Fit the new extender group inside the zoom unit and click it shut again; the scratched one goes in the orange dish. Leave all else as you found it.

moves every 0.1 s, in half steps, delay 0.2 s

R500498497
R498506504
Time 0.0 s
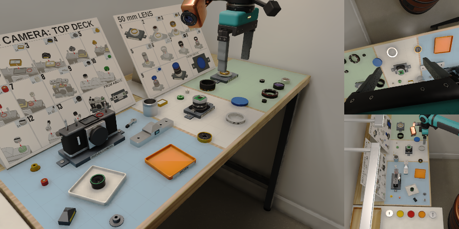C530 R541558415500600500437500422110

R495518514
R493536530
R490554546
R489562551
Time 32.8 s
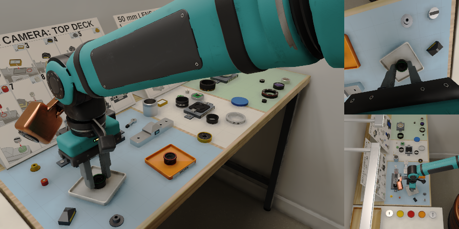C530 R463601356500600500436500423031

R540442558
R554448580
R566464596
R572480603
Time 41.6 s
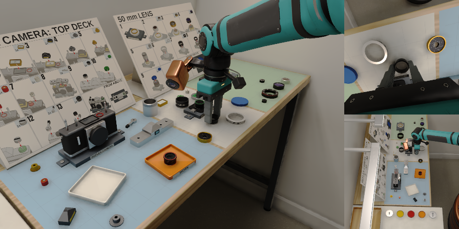C530 R531604423500600500436500423036

hold
R500498497
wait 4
R500476497
R500454500
R493436513
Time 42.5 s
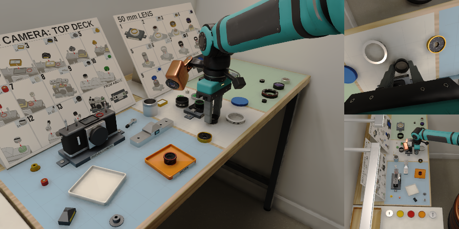C530 R531604423500600500436500423036

R480434530
R467448556
R456464574
R456484574
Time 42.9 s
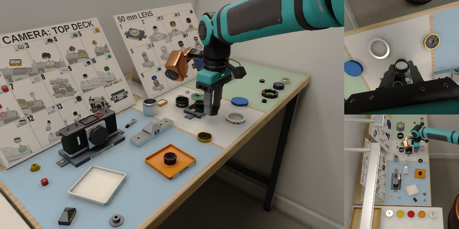C530 R529595426500600500436500423036

R464498561
R478506537
R491510517
R498510504
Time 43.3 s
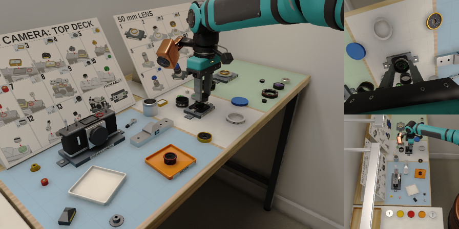C530 R523593439500600499436499423036

hold
R500502497
hold
hold
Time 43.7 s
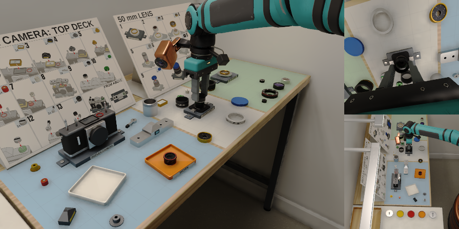C530 R523594440500600499436500423036

hold
R500500497
R500502497
R500504497
R500506497
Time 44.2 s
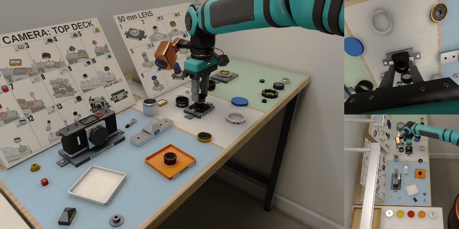C530 R522595440500600499436500423036

R500506497
R500506497
hold
hold
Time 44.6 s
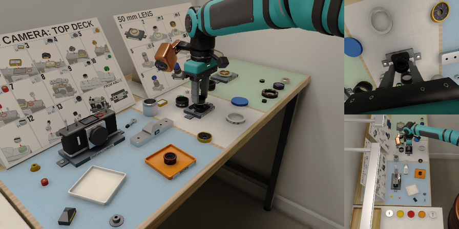C530 R522596440500600499436500423036

hold
hold
R502502499
R502508499
R502512499
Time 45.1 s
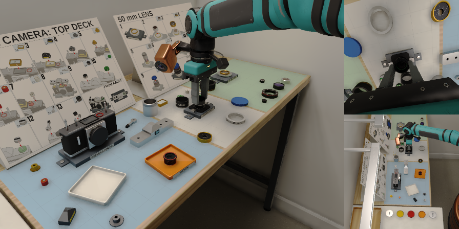C530 R522597440500600499436500423036

R500512497
R500508497
hold
hold
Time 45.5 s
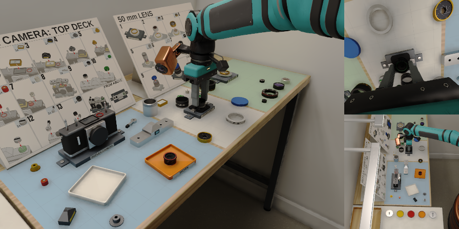C530 R523599440500600499436500423036

hold
R500498497501500502514
hold
hold
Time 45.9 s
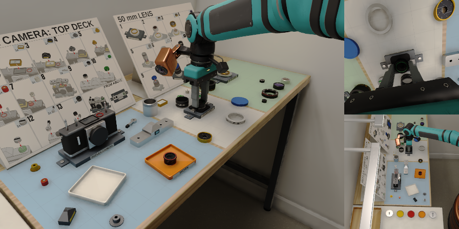C530 R523599440500600499436500423037

hold
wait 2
R499482498
R497472500502500499510
R486468508
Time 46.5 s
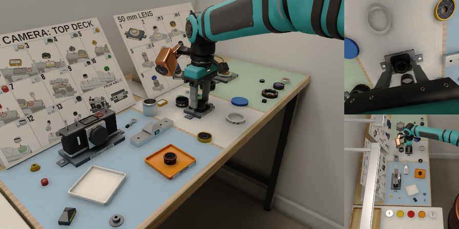C530 R523600440499600500436500423050

R472478516
R449490532
R435496543
R433502541
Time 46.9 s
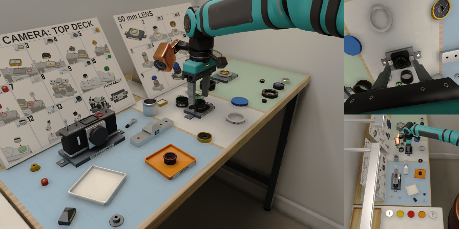C530 R520596441500600500436500423060

R444508536
R467512520
R485512509
R496510501
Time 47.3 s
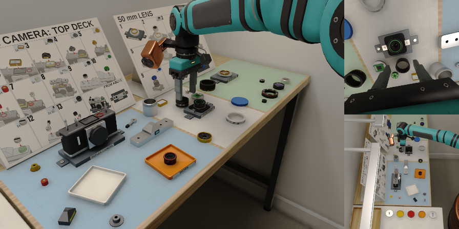C530 R510597449500600500436500423060

hold
hold
hold
hold
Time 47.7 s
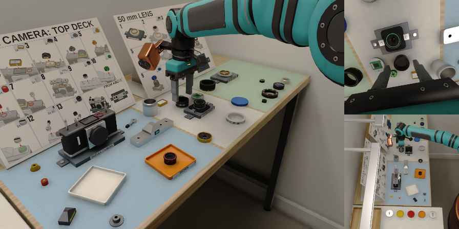C530 R509598450500600500436500423060

R500508497
R500518497
R500522497
R499518498
R499508498500500500500
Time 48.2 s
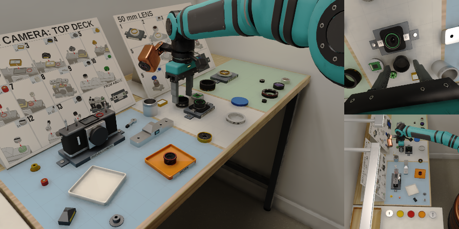C530 R509601449500600500436500423060

hold
R500500497
R500498497500500500460
R500498497500500500460
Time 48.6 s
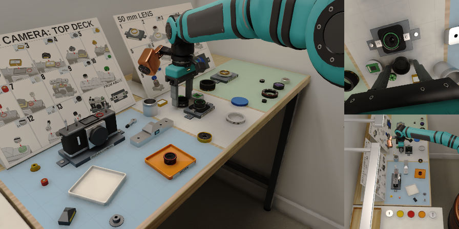C530 R509603450500600500436500423060

R500496497500500500460
R500496497500500500460
R500496497500500500490
R500496497500500500490
R500496497500500500490
hold
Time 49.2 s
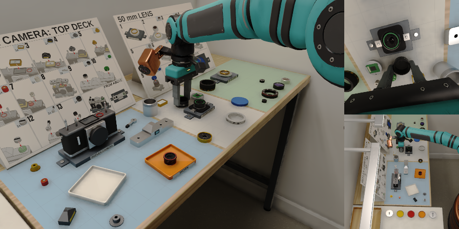C530 R509603449500600500436500423043

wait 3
R502476499
R503454498
R514436489
R529434478
R550448464
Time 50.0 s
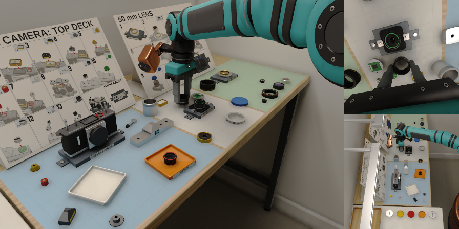C530 R509598449500600500436500423043

R566462454
R567480453
R558494460
R536506475
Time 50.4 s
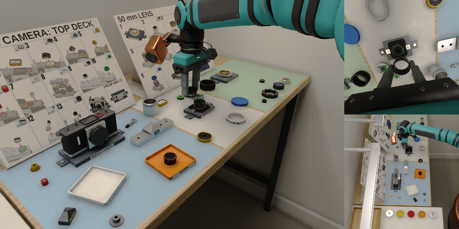C530 R519591442500600500436500423043

R517512487
R505510494
R500508497
hold
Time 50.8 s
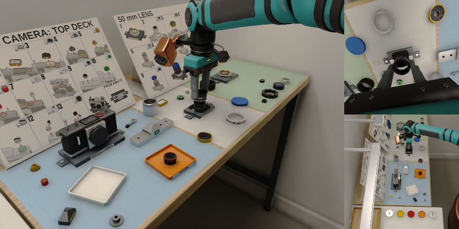C530 R522593440500600500436500423043

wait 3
R500498497
R502500496
R502504496
R500504497
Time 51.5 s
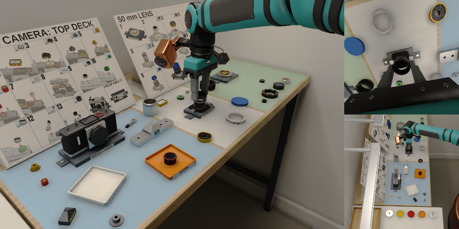C530 R522593440500600500436500423043

R502506499
R500506497
R500504497
hold
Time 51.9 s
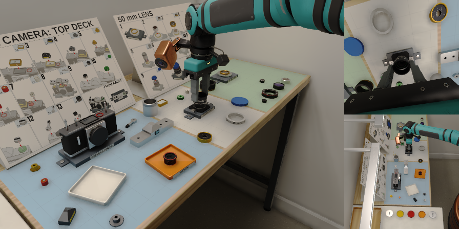C530 R523595440500600500436500423043

hold
R502504499
R502510499
R502514499
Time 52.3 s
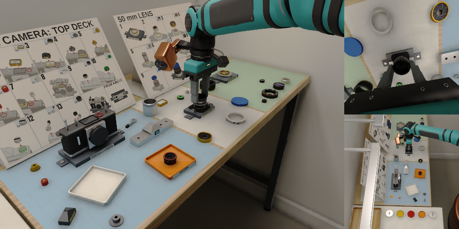C530 R522595440500600500436500423043

R500514497
R500514497
R500516497
R500516497
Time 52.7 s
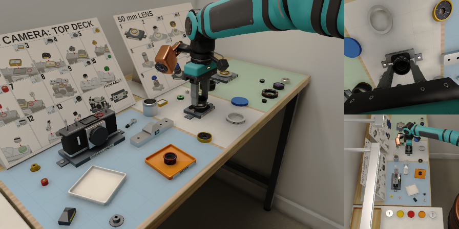C530 R523598440500600500436500423043

R500518497
hold
hold
R500510497
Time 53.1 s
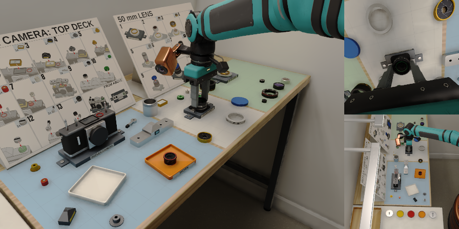C530 R523599440500600500436500423043

R500506497
R500502497
R500500497
hold
hold
R500496497
R500494497
R500492497
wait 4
R500492497500500500513
hold
hold
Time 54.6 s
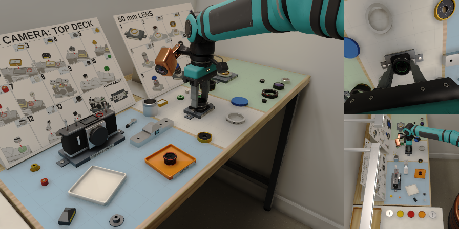C530 R523599440500600500436500423043

R500498497
hold
hold
hold
